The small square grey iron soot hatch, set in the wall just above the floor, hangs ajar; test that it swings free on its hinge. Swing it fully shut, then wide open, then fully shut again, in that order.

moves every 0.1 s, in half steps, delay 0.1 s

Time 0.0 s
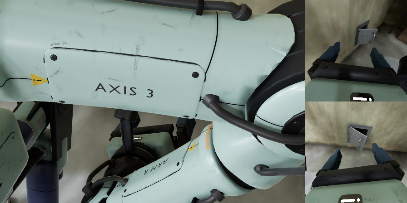C553 R495632346526537589594467486094e525550292 L436636408587533535536505407094e356548400

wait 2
R496504503501498504500
R491508506499496508500
R484516511501494514500
R476522515500492520500
R469528518499488527500
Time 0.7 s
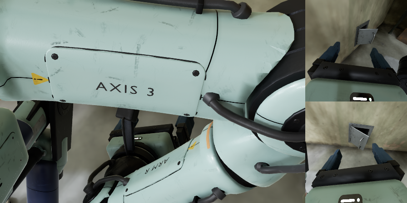C553 R494634347522538590595472488094e525551294 L436636408587533535536505407094e356548400

R461534521496486535500
R455542522493484540500e502508542
R449550524488482547500e500510553
R443556521485482550500e500510557
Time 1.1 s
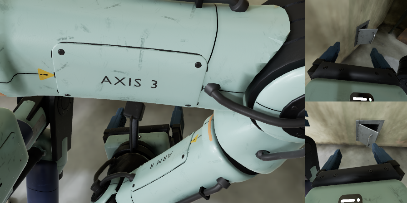C553 R487640351505544590600494498094e525552300 L436636408587533535536505407094e356548400

R440560519479480553500e497510562
R438564516474482556500e494512568
R439568511467482555500
R440572507459484554500
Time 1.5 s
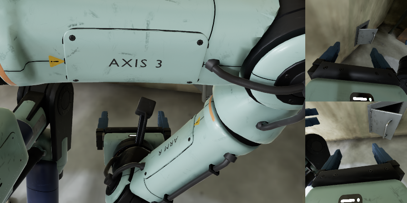C553 R478649354484551584598521506094e524554310 L436636408587533535536505407094e356548400

R445576502451486552500
R453578497444488549500
R462580493439492542500e478506588
R474580491433496533500
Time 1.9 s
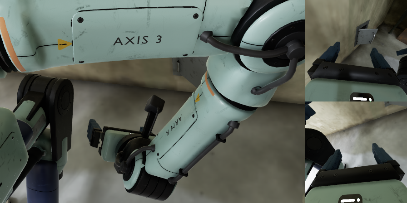C553 R469661354461563567587550504094e522556322 L436636408587533535536505407094e356548400

R486578492429502525500
R499576494428506515500
R514572497428512505500
R527566505428516495500
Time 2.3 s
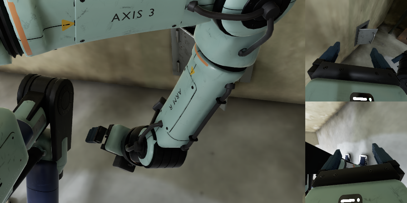C553 R467674353451578539579559482094e517557336 L436636408587533535536505407094e356548400

R541560515432522484500e451498586
R553552525436526475500e445496587
R561544533443532468500e444494582
R568532547452534460500e444494573
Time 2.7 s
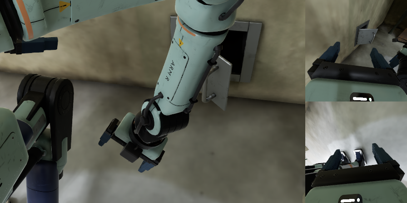C553 R473684355461591512579540454094e508557350 L436636408587533535536505407094e356548400

R572522558461538454500
R574512568471540452500e443490563
R571502576479540451500e443490557
R570494583487540450500
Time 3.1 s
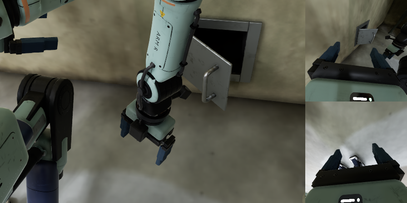C553 R484688364485599497573509432094e499555360 L436636408587533535536505407094e356548400

R565486588493540450500
R557478587500538453500
R550474584506536456500
R542470582511532459500
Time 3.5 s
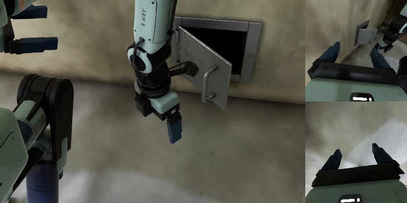C553 R494685377510599493556489418094e491553367 L436636408587533535536505407094e356548400

R536470575512530465500
R529470568513526469500
R523472557514522475500
R517476548512516479500
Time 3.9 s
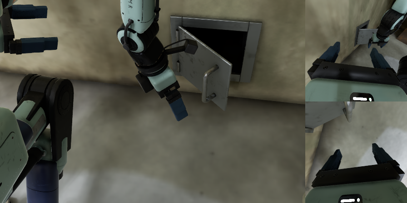C553 R500681389529596496539485409094e485552371 L436636408587533535536505407094e356548400

R513480536509512484500
R509486525506508491500
hold
R501498504502502498500
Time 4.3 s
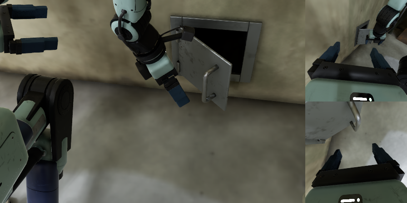C553 R502677395537593499531487406094e483551373 L436636408587533535536505407094e356548400

hold
hold
R500500500
hold
